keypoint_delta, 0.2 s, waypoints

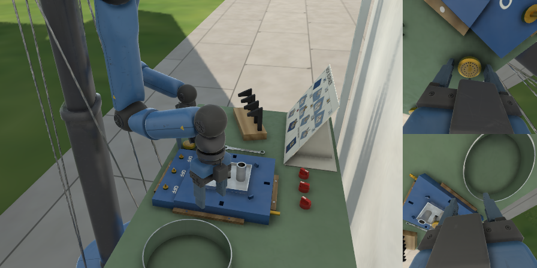R 16 588 657, 0 100 0, -77 0 -64, 61. L -62 750 1159, 0 100 0, -96 0 -28, 72. Base. Camera 768, -1 52 85, 100 1 0

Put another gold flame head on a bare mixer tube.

R500500500 L500501500534500510467500490 B500500500
